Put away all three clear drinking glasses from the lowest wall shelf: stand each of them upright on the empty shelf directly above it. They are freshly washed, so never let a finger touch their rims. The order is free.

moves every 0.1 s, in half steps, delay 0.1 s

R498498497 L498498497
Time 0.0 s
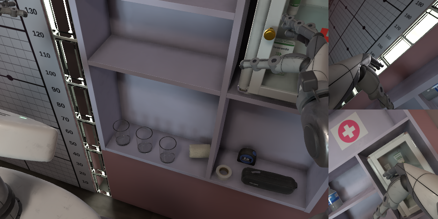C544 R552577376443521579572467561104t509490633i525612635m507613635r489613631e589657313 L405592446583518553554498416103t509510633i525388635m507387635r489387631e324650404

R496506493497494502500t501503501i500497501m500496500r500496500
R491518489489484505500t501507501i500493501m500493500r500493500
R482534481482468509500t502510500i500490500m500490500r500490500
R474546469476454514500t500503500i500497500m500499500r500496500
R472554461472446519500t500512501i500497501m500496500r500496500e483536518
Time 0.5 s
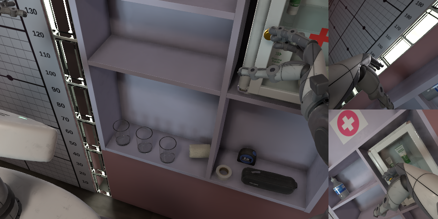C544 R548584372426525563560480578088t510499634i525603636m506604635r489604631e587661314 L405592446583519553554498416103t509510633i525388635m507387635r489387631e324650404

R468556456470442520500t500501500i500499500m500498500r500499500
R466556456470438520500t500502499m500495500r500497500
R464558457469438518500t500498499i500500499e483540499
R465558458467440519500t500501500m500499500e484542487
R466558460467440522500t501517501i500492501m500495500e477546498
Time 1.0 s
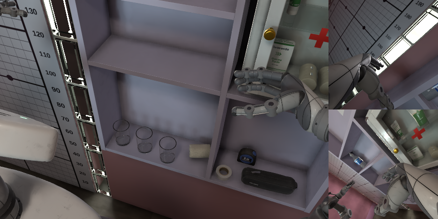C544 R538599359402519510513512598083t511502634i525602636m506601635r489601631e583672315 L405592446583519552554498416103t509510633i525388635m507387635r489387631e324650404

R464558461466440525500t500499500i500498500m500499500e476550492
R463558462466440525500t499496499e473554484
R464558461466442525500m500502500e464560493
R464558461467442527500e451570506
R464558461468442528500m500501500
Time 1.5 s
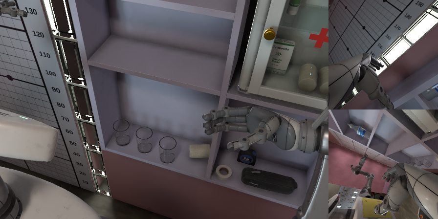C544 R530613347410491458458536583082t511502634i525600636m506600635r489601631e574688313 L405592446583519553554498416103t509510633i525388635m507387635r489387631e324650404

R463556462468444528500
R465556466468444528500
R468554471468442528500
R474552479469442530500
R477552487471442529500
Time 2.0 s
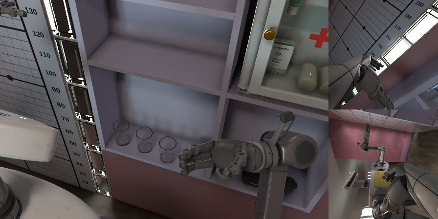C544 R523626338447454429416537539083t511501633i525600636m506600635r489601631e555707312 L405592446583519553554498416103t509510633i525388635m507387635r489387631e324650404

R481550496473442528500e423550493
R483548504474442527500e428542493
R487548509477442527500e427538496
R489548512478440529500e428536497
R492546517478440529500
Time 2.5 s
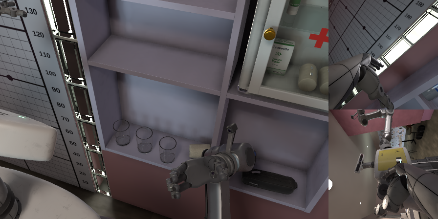C544 R522638340502430429403515482083t511501633i525600636m506600635r489601631e535719309 L405592446583519553554498416103t509510633i525388635m507387635r489387631e324650404

R496546522479440526500
R498548526482440527500 L502498496
R500548529483440528500
R501550531483440528500e457512486
R502554532483438528500e466510482
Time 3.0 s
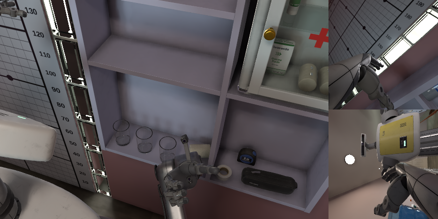C544 R523650349553426458427486433083t511501633i525600636m506600635r489601631e520724306 L405592446583519553554498416103t509510633i525388635m507387635r489387631e324650404

R503556534484438530500e469510479
R504558538484440530500e467510479
R502562539485440532500e462510475
R502566542486440533500
R500570543487440535500
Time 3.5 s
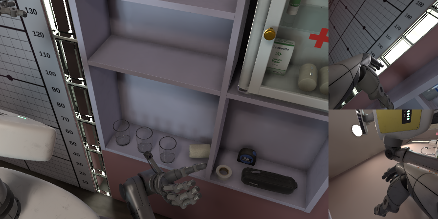C544 R524667362582443507480461410083t511501633i525600636m506600635r489601631e512727299 L405592446583519553554498416103t509510633i525388635m507387635r489387631e324650404

R499572546487440535500
R494574549487442538500e480504470
R490576550488444539500e470506469
R482578553489446541500
R479580555490446543500
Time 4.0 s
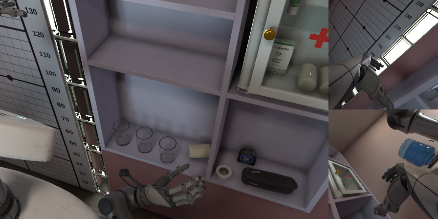C544 R522689378579473555540455420083t511501633i525600636m506601635r489601631e508728292 L405592446583519552554498416103t509510633i525388635m507387635r489387631e324650404

R476580557488448544500
R473580557487452542500
R471578553487454542500e514498493
R470578549487452545500e523496492
R469578547486452548500e527496489
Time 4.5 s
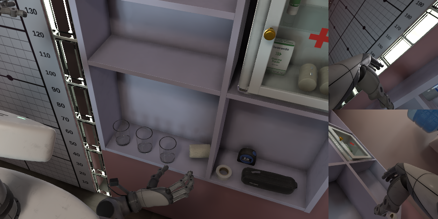C544 R512712394552506585583473452083t511501633i525600636m506601635r489601631e510728290 L405592446583519553554498416103t509510633i525388635m507387635r489387631e324650404

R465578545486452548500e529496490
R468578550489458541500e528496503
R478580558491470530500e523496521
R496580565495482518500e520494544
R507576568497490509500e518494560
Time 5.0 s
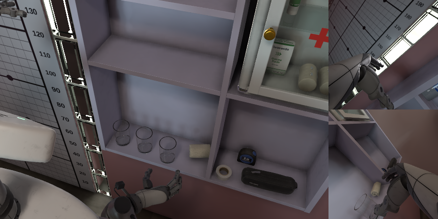C544 R503735409519525595598499481083t511501633i525600636m506601635r489601631e515727293 L405592446583519553554498416103t509510633i525388635m507387635r489387631e324650404

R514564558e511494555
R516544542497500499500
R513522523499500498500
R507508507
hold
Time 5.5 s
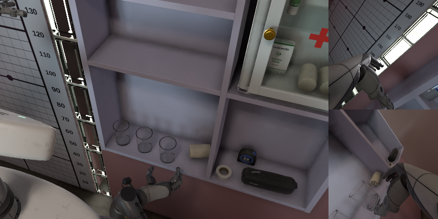C544 R505746419517526595598500482083t511501633i525600636m506601635r489601631e516726302 L405592446583519553554498416103t509510633i525388635m507387635r489387631e324650404

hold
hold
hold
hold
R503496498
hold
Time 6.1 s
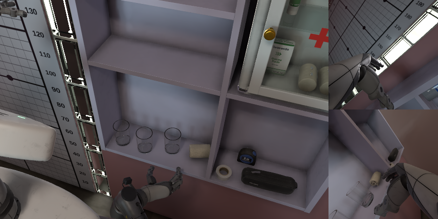C544 R505746419517526595598500483083t511501633i525600636m506601635r489601631e516726302 L405592446583519553554498416103t509510633i525388635m507387635r489387631e324650404

hold
R500498500
R502498513500504500500
R506500530500508500500
R510500551500514500500
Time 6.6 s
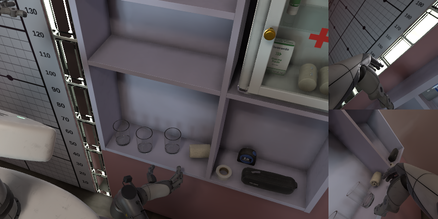C544 R506745422519526595598500480083t511501633i525600636m506601635r489601631e514726305 L405592446583519553554498416103t509510633i525388635m507387635r489387631e324650404

R511500567500516500500
R511500574500518500500e461482593
R514500575500518500500e463476597
R516500571498516501500e467470592
R514502565498512501500e473468585
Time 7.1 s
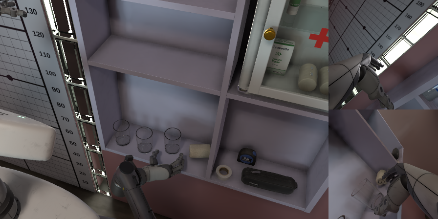C544 R510746441534525591594500465083t511501633i525600636m506601635r489601631e505721327 L405592447583519553554498416103t509510633i525388635m507387635r489387631e324650404

R518502555e492468575
R519500547498502501500t501503501m500498500r500498500e510468565
R519498535t501507501i500496500m500495500r500495500e512472550
R515498526t502510500i500493500m500492500r500492500e503480537
R507498514t502510500i500490500m500490500r500490500
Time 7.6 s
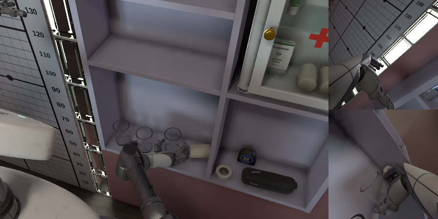C544 R514747454537526589593500462073t511507634i525597636m506596635r489596631e505714341 L405592447583519553554498416103t509510633i525388635m507387635r489387631e324650404

R503498505t500497500i500489500m500489500r500489500
Rt499494500i500489500m500489500r500489500
Rt500498500i500494500m500500499r500495500
Rt501511500i500500499m500501500
Rt502522498i500497499m500499499
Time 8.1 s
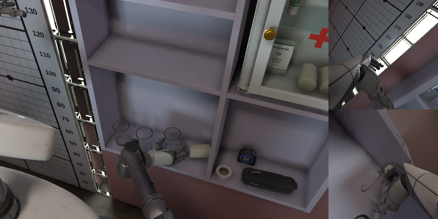C544 R514747455536526589593500462062t512508634i525584636m506587635r489585631e505713342 L405592446583519553554498416103t509510633i525388635m507387635r489387631e324650404

Rt502526497i499493499m500495499r500497500
R501496497t501521497i499490499m500494499r500495499
R502494496t501522497i499486498m500491499
R500486493t501522497
R495468482t501522497
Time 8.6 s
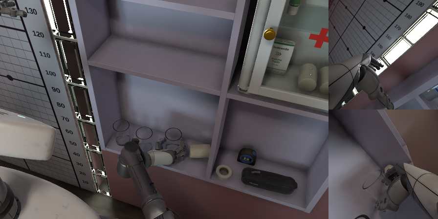C544 R514746454536526589593500462057t512512634i525585635m506586635r489586631e505714342 L405592447583519552554498416103t509510633i525388635m507387635r489387631e324650404

R490454471t501523497i499488499
R492464477t501523497
Rt501523497
R502494499t501523497
Rt500523497
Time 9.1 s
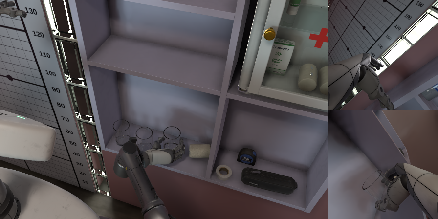C544 R513740450536526589593500463057t512512634i525585635m507586635r489586631e507716337 L405592446583519553554498416103t509510633i525388635m507387635r489387631e324650404

Rt500523497
R499494496t500523497
R496480486t500523497
R492462477t500523497e511504491
R487436463t500523496e515508483
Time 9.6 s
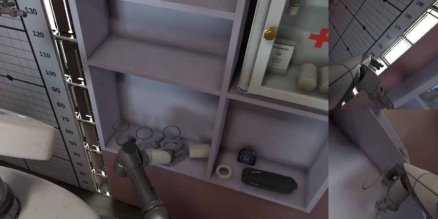C544 R512736448536526589593500463057t512512634i524585635m507586635r489586631e508717336 L405592446583519552554498416103t509510633i525388635m507387635r489387631e324650404

R483418453503502501500t500523496e513510477
R479406447t500523497e509510477
R479402444502502499500t500523497e508508483
R479400444t500523497e504504488
R479400447t499523497e501502494
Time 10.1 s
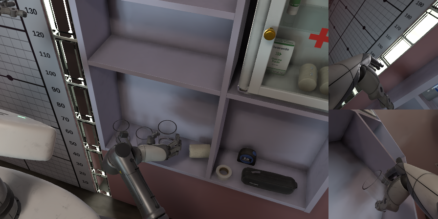C544 R507713435537526589592500462057t512512634i524585635m506586635r489586631e511719329 L405592446583518552554498416103t509510633i525388635m507387635r489387631e324650404

R483400449t499523497e499498506
R487398451t499523497e481502503
R492392455502502499500t499523497e463504503
R497392459t499523497e455500508
R503390464502502499500t499523497i500489498e465492523
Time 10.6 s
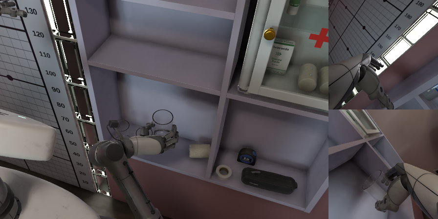C544 R503686423537526589592500462057t512512634i524584635m506586635r489586631e506720329 L405592446583519552554498416103t509510633i525388635m507387635r489387631e324650404

R508388468t499523497e477482542
R511388473502504499500t499523497e493472558
R516386477t499524497e507460572
R518386481t499524497e504456574
R518386481t499524497e484456570
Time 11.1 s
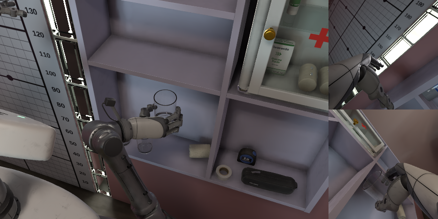C544 R507657417538526588592500460057t512512634i525584635m507586635r489586631e504713343 L405592447583519552554498416103t509510633i525388635m507387635r489387631e324650404

R516386480t499524497e468456567
R517386482t498524497e465448569
R524392496502502499500t498524497
R532406515t498524497
R539436541t498524497m500493498e524446554
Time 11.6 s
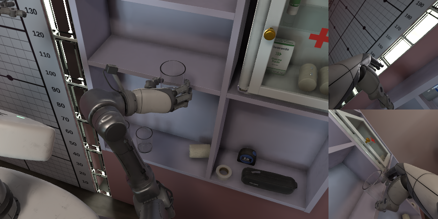C544 R512630416539527588592500460057t512512634i525584635m507586635r489586631e497698362 L404592446583518553554498416103t509510633i525388635m507387635r489387631e324650404

R542466563t498524497e553456539
R543492575t498524497e566468523
R540506579t498524497e549480513
R538514578t498524497e528488506
R534514573t498524497e515492504
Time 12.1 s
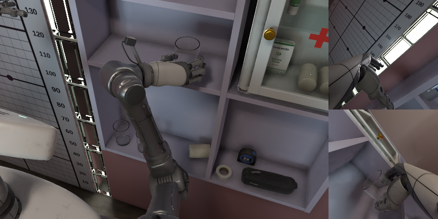C544 R522627436540526588591500459057t512511634i525584635m507585635r489586631e508690368 L405592447583519553554498416103t509510633i525388635m507387635r489387631e324650404

R528516556t498524497e510496501
R519520535t498524497e507504496
R511524517t498524497e506510491
R506526506t498518498i499492499m500495499r500497500
Rt499506500i500497500m500498500r500499500
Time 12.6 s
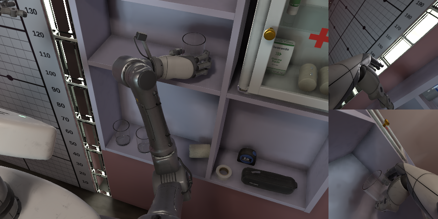C544 R526633446540526588591500459057t512511634i525584635m507585635r489586631e510691367 L405592446583519553554498416103t509510633i525388635m507387635r489387631e324650404

Rt500499500i500501500m500501500r500501500
hold
Ri500501500m500501500r500501500
Rt500500499i500501500m500501500r500501500
Rt500498500i500503500m500503500r500503500
Rt499494500i500508500m500507500r500508500
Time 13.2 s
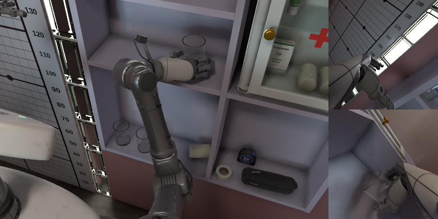C544 R526633446539526588591500459062t512509633i525586635m507587635r489587631e510692367 L405592447583519553554498416103t509510633i525388635m507387635r489387631e324650404

Rt499493500i500511500m500510500r500510500
Rt499496500
Rt500500501
Rt500502500
hold
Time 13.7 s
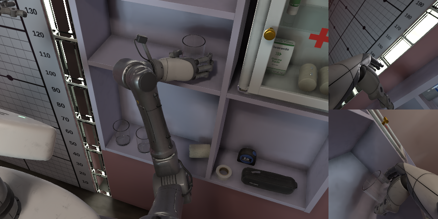C544 R526633446539526588591500459077t511505634i525597635m507598635r489598631e510692367 L405592446583519553554498416103t509510633i525388635m507387635r489387631e324650404

hold
hold
hold
R501498494
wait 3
R494496477
R484494458
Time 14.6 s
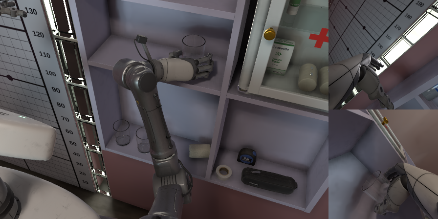C544 R526633446539526588591500459077t511505634i525597635m507598635r489598631e510692366 L405592446583519553554498416103t509510633i525388635m507387635r489387631e324650404

R474492436
R468492423
R462498410e487518484
R455510407t500499500i500501500m500501500r500501500e472528476
R453540423500498500500t499497500i500503500m500503500r500503500
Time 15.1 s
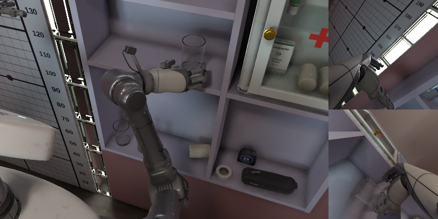C544 R518632427539525589592499460077t511505634i525598635m507598635r489598631e506698362 L405592446583519552554498416103t509510633i525388635m507387635r489387631e324650404

R453570447500496500500
R459592474500494500500e502556431
R466602496499492503500e514552431
R469608504499492503500e506550426
R469608504498492501500e490552420
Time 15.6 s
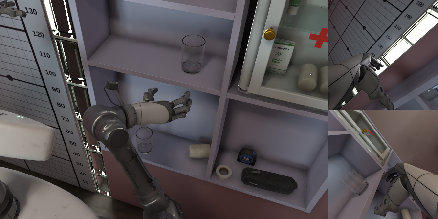C544 R507653419534525591594500465082t511502634i525600635m507601635r489601631e505712344 L405592446583519552554498416103t509510633i525388635m507387635r489387631e324650404

R468606502498492501500
R466606503498490501500
R466606503500490500500
R469606504500490500500
R471606503498490501500e510518450
